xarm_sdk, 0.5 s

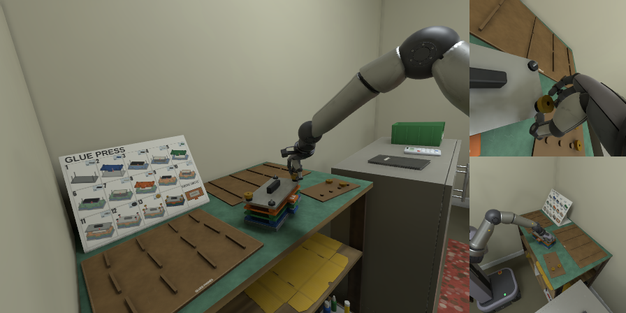R 598 -172 89, 0 0 -100, 86 -52 0, 23, tips 14 15 91, 14 64 92, 5 36 61, -8 34 54. Base. Camera 155 427 366, 77 -59 -24, -62 -78 -10
arm.set_servo_cartesian([598.3, -171.9, 89.1, 180.0, 0.0, 59.0])
arm.set_gripper_position(242)
arm.move_thumb(13.5, 14.6, 90.7)
arm.move_index(13.8, 64.0, 91.6)
arm.move_middle(5.4, 36.3, 60.8)
arm.move_ring(-8.0, 34.0, 54.3)
base.move(0.0, 0.0, 0.0)

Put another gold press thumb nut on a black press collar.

arm.set_servo_cartesian([612.7, -231.8, 103.9, 180.0, 0.1, 72.5])
arm.set_gripper_position(247)
arm.move_thumb(13.6, 14.4, 90.9)
arm.move_index(14.4, 64.6, 91.4)
arm.move_middle(5.4, 36.8, 62.2)
arm.move_ring(-8.0, 33.8, 55.0)
base.move(-0.1, -0.1, 0.0)
